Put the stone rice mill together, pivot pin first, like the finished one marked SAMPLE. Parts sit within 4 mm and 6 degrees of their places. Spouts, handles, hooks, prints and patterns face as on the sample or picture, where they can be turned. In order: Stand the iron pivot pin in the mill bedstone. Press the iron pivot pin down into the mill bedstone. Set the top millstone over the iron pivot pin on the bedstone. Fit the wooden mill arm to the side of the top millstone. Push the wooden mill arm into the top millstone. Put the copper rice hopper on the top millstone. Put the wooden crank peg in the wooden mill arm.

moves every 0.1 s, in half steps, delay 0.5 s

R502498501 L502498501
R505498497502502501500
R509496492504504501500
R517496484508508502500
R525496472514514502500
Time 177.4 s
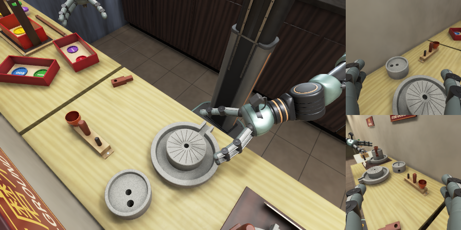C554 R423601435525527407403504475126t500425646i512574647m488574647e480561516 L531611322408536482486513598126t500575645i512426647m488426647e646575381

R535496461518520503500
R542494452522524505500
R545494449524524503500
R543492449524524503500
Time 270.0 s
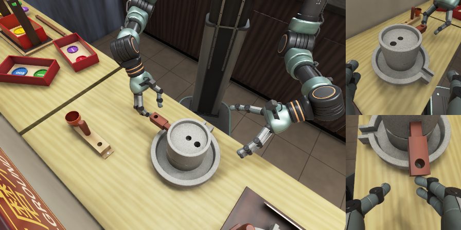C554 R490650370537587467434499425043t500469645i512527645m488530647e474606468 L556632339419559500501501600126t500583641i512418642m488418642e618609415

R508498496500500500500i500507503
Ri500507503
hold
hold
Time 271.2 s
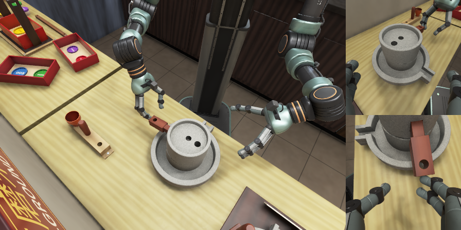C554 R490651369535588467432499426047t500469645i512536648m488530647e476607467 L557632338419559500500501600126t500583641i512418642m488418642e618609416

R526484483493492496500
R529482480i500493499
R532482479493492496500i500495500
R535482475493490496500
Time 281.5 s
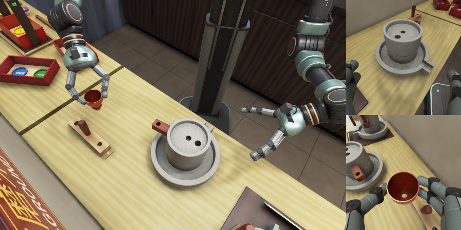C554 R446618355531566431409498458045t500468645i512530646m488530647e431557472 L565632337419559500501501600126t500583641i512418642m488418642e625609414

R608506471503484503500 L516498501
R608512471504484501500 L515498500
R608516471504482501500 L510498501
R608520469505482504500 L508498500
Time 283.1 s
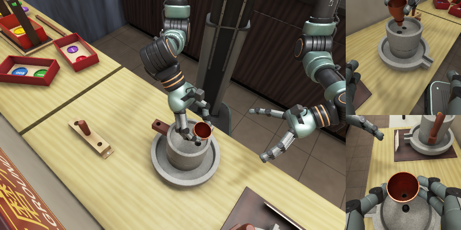C554 R527622331551575457436500423045t500468645i512530646m488530647e509607429 L572632336419559500501501600126t500583641i512418642m488418642e631608414

hold
R499500502
R499504502
R499512504502500501500
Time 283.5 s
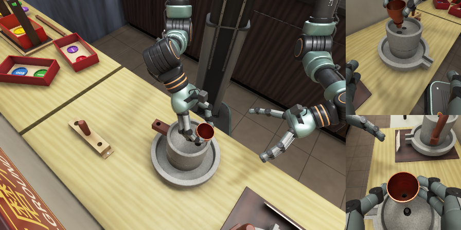C554 R528623330552575458436500423045t500468645i512530646m488530647e511607429 L572632336419559500501500600126t500583641i512418642m488418642e631608414

R499518504504500501500
R499520502
R500516500502500501500
R502512501
R502510501498500499500
R499510502494500494500
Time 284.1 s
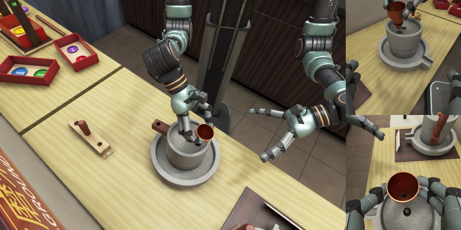C554 R528623330552575458436500423045t500468645i512530646m488530647e511607429 L572632336419559500501501600126t500583641i512418642m488418642e631608414

R493510508490500486500
R488512511486500483500
R488516511485500481500
R491514510488500484500
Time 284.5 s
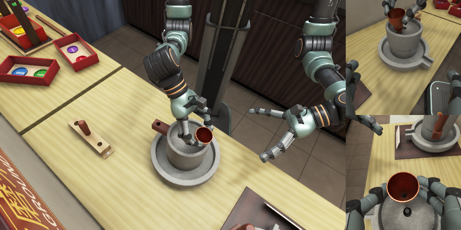C554 R528627330551576459436502423045t500468645i512530646m488530647e511607429 L572632336419559500501501600126t500583641i512418642m488418642e631608414

R493512508491500489500
R496506505
hold
R499502502500500500500
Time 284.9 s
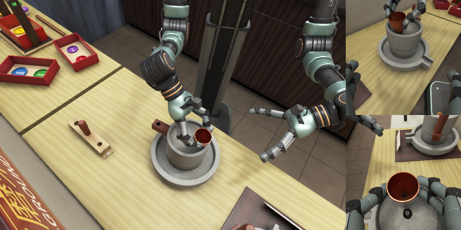C554 R527630331556569455437501423045t500468645i512530646m488530646e507609434 L572632336419559500501500600126t500583641i512418642m488418642e631608414

hold
hold
Rt500506499i500496499m500496499
R499500504t500499500i500499500m500500501
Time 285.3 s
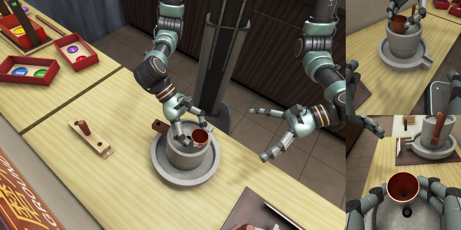C554 R526633332562561450437501423045t500468645i512530646m488530646e503610438 L572632336419559500501501600126t500583641i512418642m488418642e631608414

R499498504t500498500i500501500m500502500
Rt500497500i500503500m500503500
R497494503t500497500i500504500m500504500
R494488506t500493500i500508500m500509500
R490480512t500493500i500509500m500509500
R483474514
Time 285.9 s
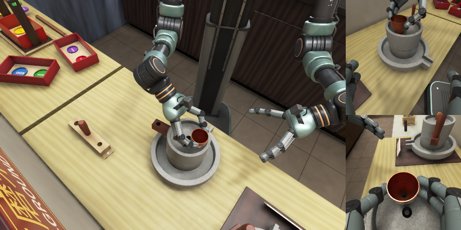C554 R526633332562561450437501423046t500467645i512531646m488530647e502610438 L572632336419559500501501600126t500583641i512418642m488418642e631608414

R471468518500502500500t500497500
R457468522498506499500
R437478527498510499500
R420486529498514499500
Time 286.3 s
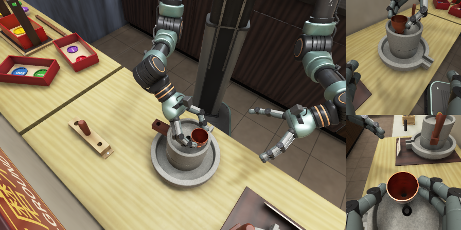C554 R525632332562561451437502423055t500463645i512535646m488535647e502610439 L572632336419559500501500600126t500583641i512418642m488418642e631608414

R404490531499518497500
R398494533499520497500
R394498532496520499500
R389500533496522499500
